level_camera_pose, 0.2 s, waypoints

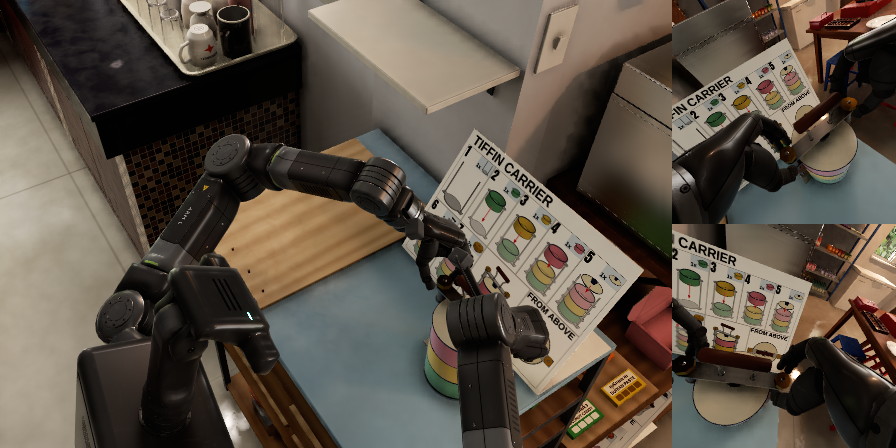R 270 890 592, -9 96 27, 96 1 29, 33, tips 15 23 125, 24 70 126, 6 72 126, -10 40 59, -22 40 53. L 192 893 715, 8 96 -28, -96 -1 -29, 31, tips 16 -24 124, 24 -71 125, 6 -70 125, -10 -40 59, -22 -40 53. Base. Camera 1088, 1 73 69, 100 -1 0
R568722398491596527596501529033t500500500i500500500m500500500r500500500l500500500 L548723429508596472404499471031t500500500i500500500m500500500r500500500l500500500 B500500500

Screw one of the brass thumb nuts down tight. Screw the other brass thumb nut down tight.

R568722398480596521573500569032m500498499r500500503l501499506 L548723428520596479427500431032t499501500i500499500r500500505l500500502
